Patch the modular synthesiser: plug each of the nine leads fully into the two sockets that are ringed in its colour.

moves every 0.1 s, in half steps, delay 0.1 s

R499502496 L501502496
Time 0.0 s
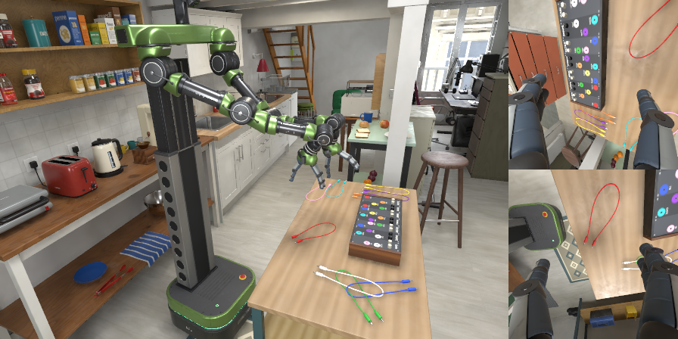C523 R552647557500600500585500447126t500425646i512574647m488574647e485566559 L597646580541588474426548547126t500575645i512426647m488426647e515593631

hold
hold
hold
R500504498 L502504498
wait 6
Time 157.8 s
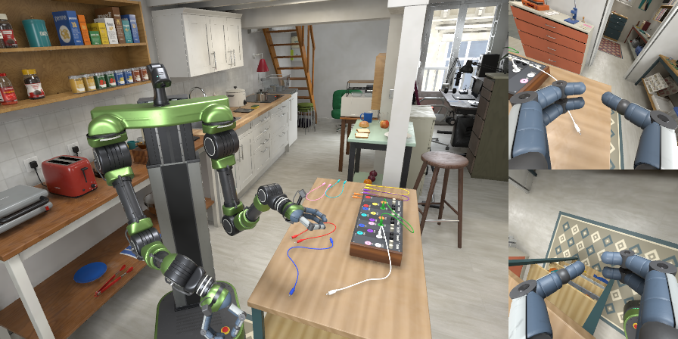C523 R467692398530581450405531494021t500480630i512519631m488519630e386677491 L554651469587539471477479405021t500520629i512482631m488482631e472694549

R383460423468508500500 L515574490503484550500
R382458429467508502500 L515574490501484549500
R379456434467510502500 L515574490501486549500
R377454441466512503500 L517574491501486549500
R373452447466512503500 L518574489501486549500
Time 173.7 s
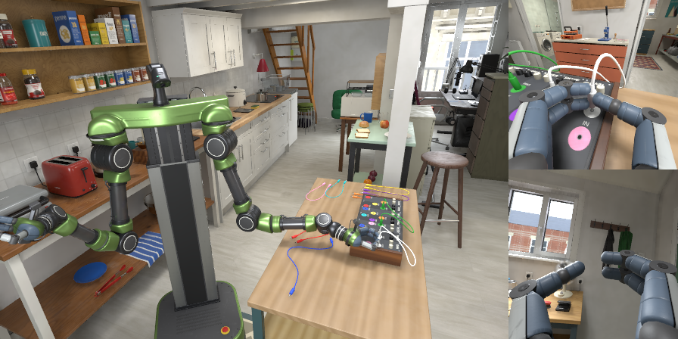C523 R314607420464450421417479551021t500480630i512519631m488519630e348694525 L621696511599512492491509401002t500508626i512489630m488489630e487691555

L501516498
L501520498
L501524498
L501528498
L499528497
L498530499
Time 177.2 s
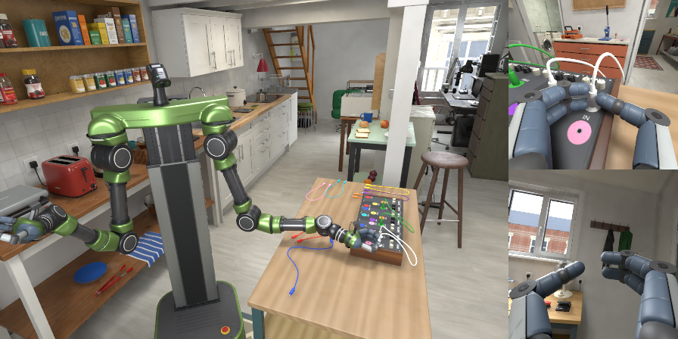C523 R314607420464450421417479551021t500480630i512519631m488519630e348694525 L622698511599512492491509401015t500516629i512484630m488485630e487691555

Lt500502500i500498500m500497500
Lm500499500
L487506499t500499500m500501500
L458504501i500501500m500501500
L435488501499502497500
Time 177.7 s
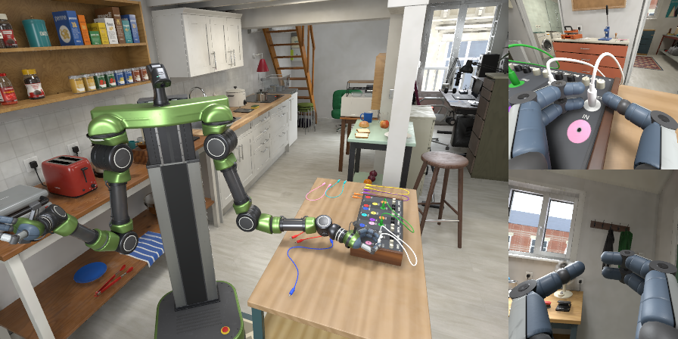C523 R314607420464450421417479551021t500480630i512519631m488519630e348694525 L620698511599512492491509401022t500520629i512481631m488481631e485692555

L420458502500504493500
L420428495498510487500
L422408483498514483500
L426400469498518480500
L427400458497518477500
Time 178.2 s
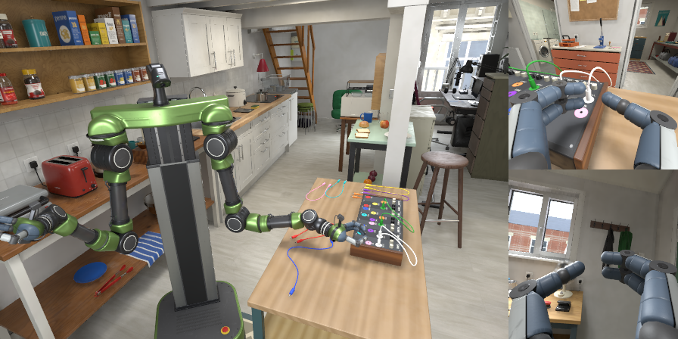C523 R314607421464450421417479551021t500480630i512519631m488519630e348694525 L603684509599504486485509401021t500520630i512482631m488482631e471694559

L426400452497520477500
L425400450495520476500
L424400451496520475500
L425400450496520475500
L424400451498520476500
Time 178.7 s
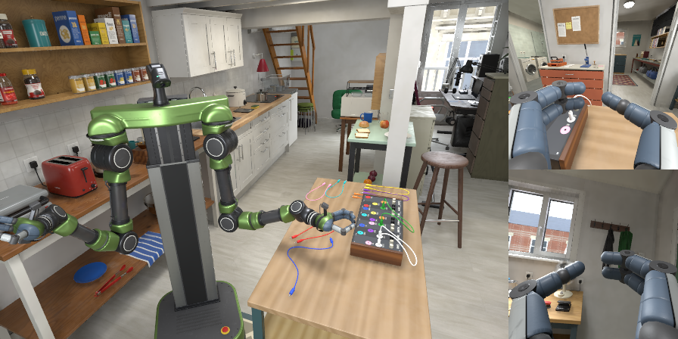C523 R314607420464450421417479551021t500480630i512519631m488519630e348694525 L587662499595487473474510404021t500520630i512482631m488482631e464695561

L425398450497520477500
L425400450497520477500
L425400450495520476500
L425400450496520475500
L424400451496520475500
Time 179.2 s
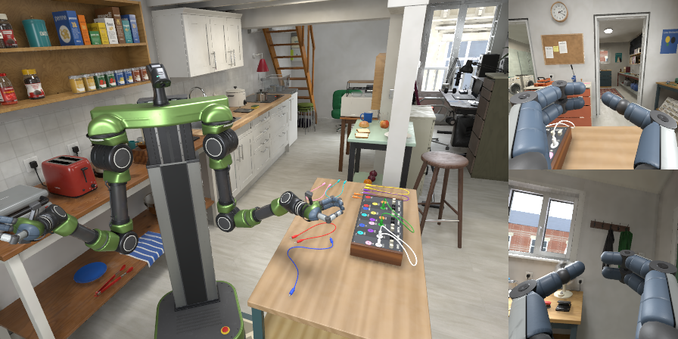C523 R314607420464450421417479551021t500480630i512519631m488519630e348694525 L571641489587472461463513408021t500520630i512482631m488482631e463695561

L427398451498520476500
L427400451497520477500
L427400451497520477500
L427400451497520477500
L430406453497520477500
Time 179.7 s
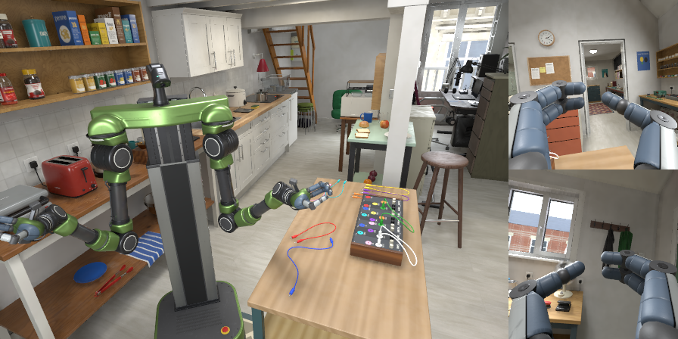C523 R314607420464450421417479551021t500480630i512519631m488519630e348694525 L555619479576457450453518414021t500520630i512482631m488482631e467695558

L435412456496518479500
L452434467498514483500
L473462480
hold
hold
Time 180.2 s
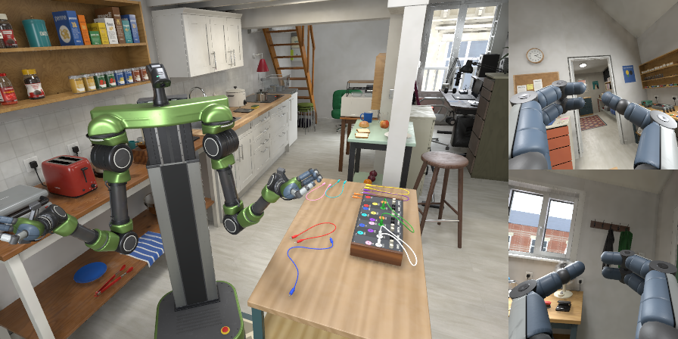C523 R314607420464450421417479551021t500480630i512519631m488519630e348694525 L546606473566449445448522418021t500520630i512482631m488482631e473694554

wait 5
L505506496
hold
hold
hold
B500501501
B498504506
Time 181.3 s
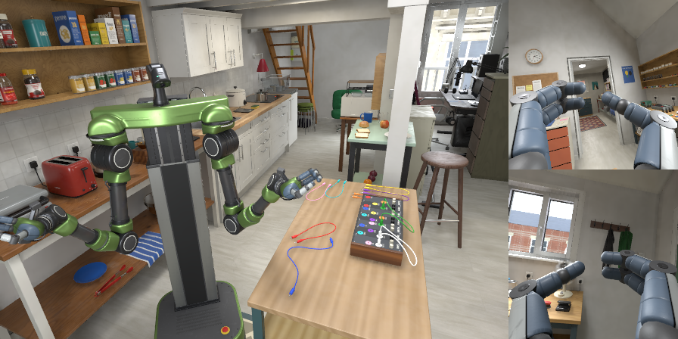C523 R314607420464450421417479551021t500480630i512519631m488519630e348694525 L546606473566449445448522418021t500520630i512482631m488482631e473694554

B494509516
B489516528
B484522540
B480528549
B477532558
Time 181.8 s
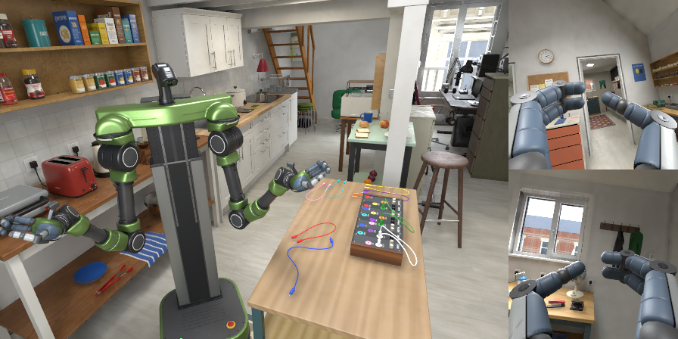C523 R339607420473450418411479541021t500480630i512519631m488519630e361694528 L563606498572449452457522412021t500520630i512482631m488482631e481694570

L503504500 B474536566
B471539572
R503502500 B469542577
B468544580
B467545582
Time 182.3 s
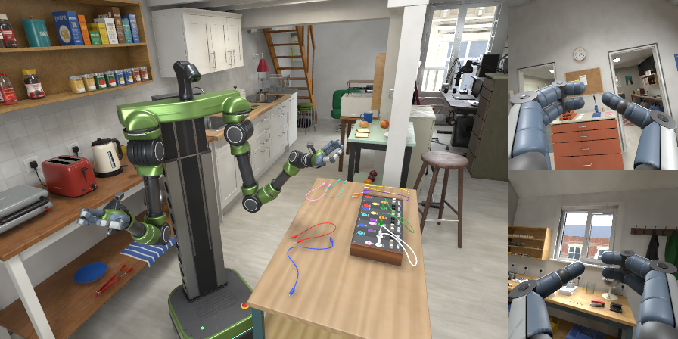C523 R397605431496449414404479517021t500480630i512519631m488519630e389694538 L592606566582449473482521404021t500520630i512482631m488482631e494694611

B467544581
B468542579
B469541576
B471539571
B474536564
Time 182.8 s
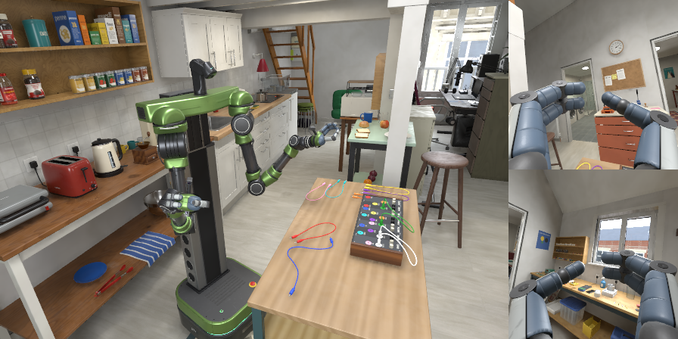C523 R455607455521450416403478489021t500480630i512519631m488519630e415694556 L604607639586450497509522403021t500520630i512482631m488482631e495694656

B478531556
B482526547
B486520537
B490514526
B495508515
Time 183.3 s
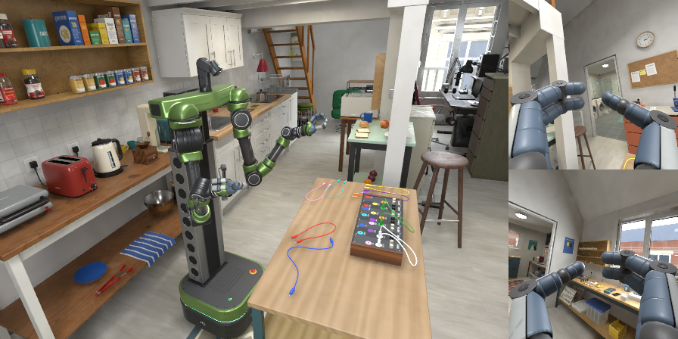C523 R480606476533450420406479474021t500480630i512519631m488519630e426694570 L598606682585449511525522406021t500520630i512482631m488482631e489694682

B499505507
B502507509
B504513519
B505522532
B507530543
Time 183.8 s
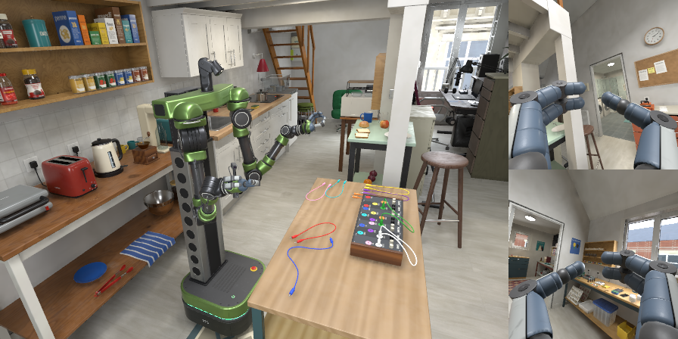C523 R494607483539450422408479468021t500480630i512519631m488519630e434694575 L599606696585449516531522407021t500520630i512482631m488482631e490694690

B508537553
B509543562
B510548569
B512551575
B513553579
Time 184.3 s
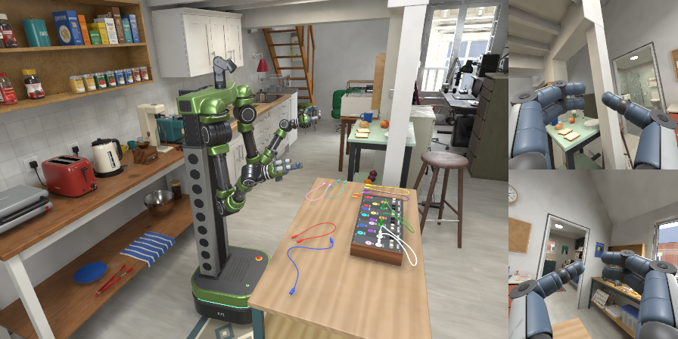C523 R545606522556450434418478447021t500480630i512519631m488519630e464694596 L599607754579450535551522417021t500520630i512482631m488482631e492694720

B511555581
B510555581
B509555579
B509554577
B509551573
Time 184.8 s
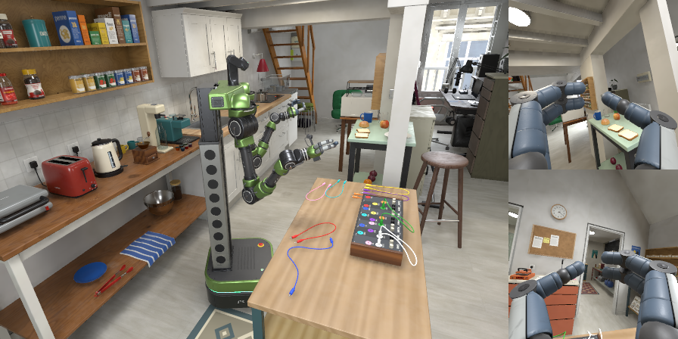C523 R591606582572450452436479426021t500480630i512519631m488519630e493694631 L575606819565449556573522435021t500520630i512482631m488482631e484694758

B509545567
B509540558
B509534549
B507527539
B505519529
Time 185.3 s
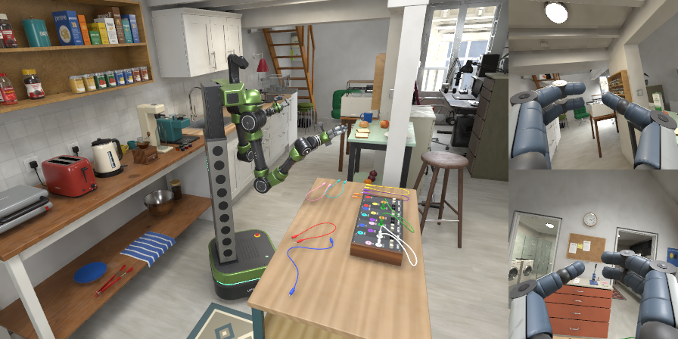C523 R614607633581450468453479415021t500480630i512519631m488519630e507694660 L551607861553450568584522451021t500520630i512482631m488482631e473694783

B503512518
hold
hold
hold
hold
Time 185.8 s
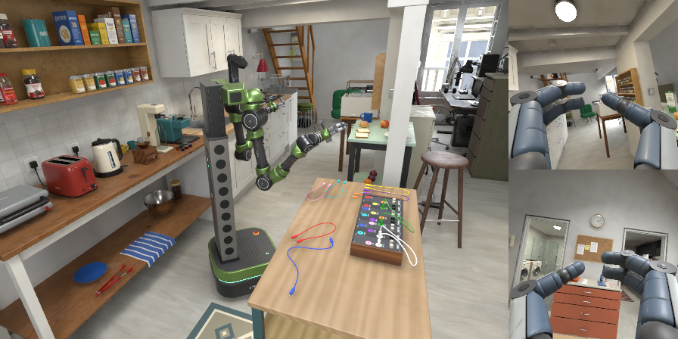C523 R616607639582450470455479413021t500480630i512519631m488519630e509694664 L546606866550449570586522454021t500520630i512482631m488482631e471694786

hold
hold
E488500
E461500
E428500
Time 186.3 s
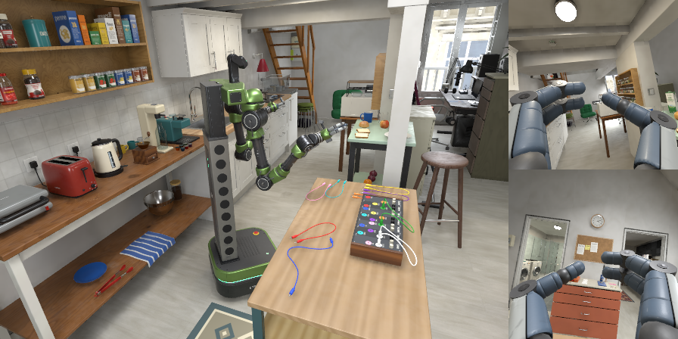C523 R616607640582450470455479413021t500480630i512519631m488519630e509694664 L546606866550449570586522454021t500520630i512482631m488482631e471694786

E401500
E390500
E400500
E430500
hold
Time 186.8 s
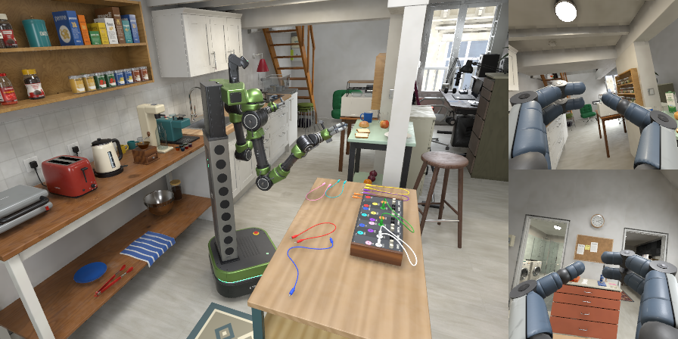C523 R616607640582450470455479413021t500480630i512519631m488519630e509694664 L546606866550449570586522454021t500520630i512482631m488482631e471694786

hold
hold
hold
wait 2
R502518500506500512500
R506538502514502524500
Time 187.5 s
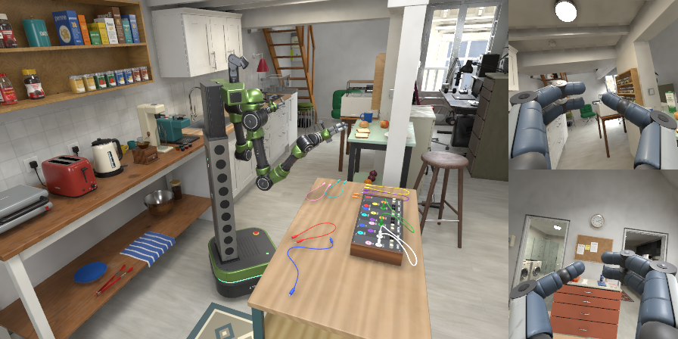C523 R616607640582451470455479413021t500480630i512519631m488519630e509694664 L546606866550449570586522454021t500520630i512482631m488482631e471694786

R508558502520504534500
R510568504524504540500
R512572504524504542500
R512572504524504544500
R514572502524504544500
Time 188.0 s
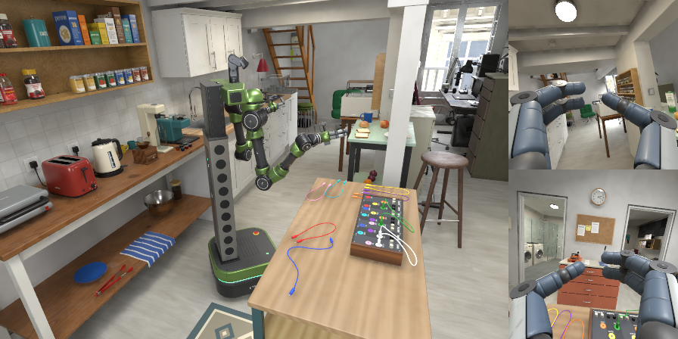C523 R619620640590476463459481411021t500480630i512519631m488519630e508694665 L546606866550449570586522454021t500520630i512482631m488482631e471694786

R514572502526504544500
R514572500526504544500
R514572500526504544500
R514572502524504544500
R514572502524504544500
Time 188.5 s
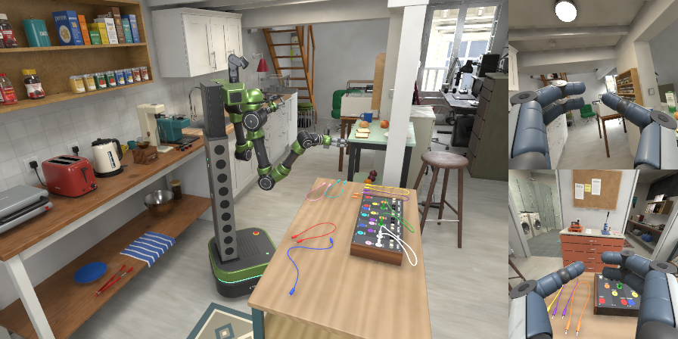C523 R622636640591511460462484409021t500480630i512519631m488519630e514693664 L546606866550449570586522454021t500520630i512482631m488482631e471694786

R514572502524504544500
R516572500526504544500
R516572502526504544500
R516570502526504544500
R516572502524504546500
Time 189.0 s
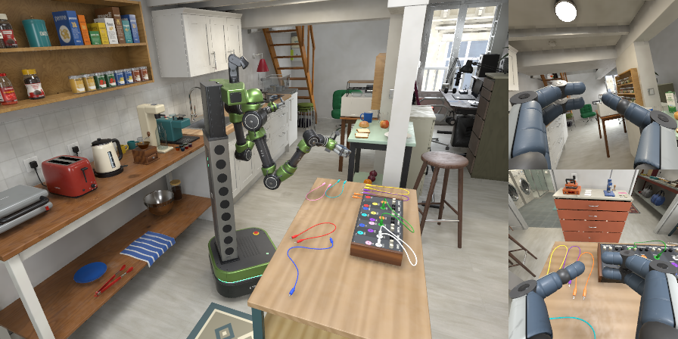C523 R626652641581544462463489408021t500480630i512519631m488519630e522691662 L546606866550449570586522454021t500520630i512482631m488482631e471694786

R516572502524504546500
R518572500524504544500
R518572500526504544500
R516572500526504544500
R516572500526502544500
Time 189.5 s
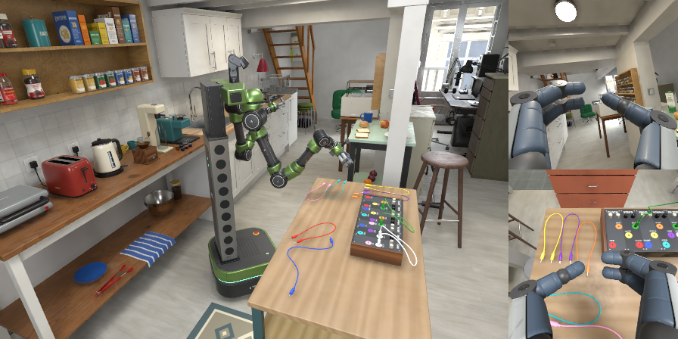C523 R629667641562573470463493407021t500480630i512519631m488519630e532687659 L546606866550449570586522454021t500520630i512482631m488482631e471694786

R516572500524502544500
R518574500524504544500
R518574500524504544500
R518574502524504542500
R518574500526504542500
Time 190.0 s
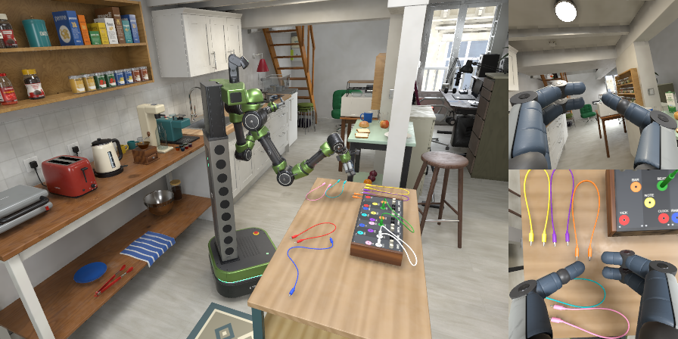C523 R632683642535592484462498407021t500480630i512519631m488519630e541682655 L546606866550449570586522454021t500520630i512482631m488482631e471694786

R518574500526504542500
R518574500526504544500
R518574500524504542500
R516574500522504542500
R514570500522504538500
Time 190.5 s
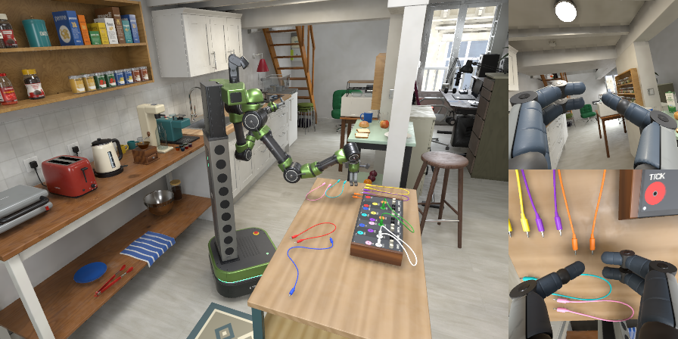C523 R636699642505600500460502408021t500480630i512519631m488519630e551675651 L546606866550449570586522454021t500520630i512482631m488482631e471694786

R508566500516502528500
R502560500510502516500
R498542500
hold
hold
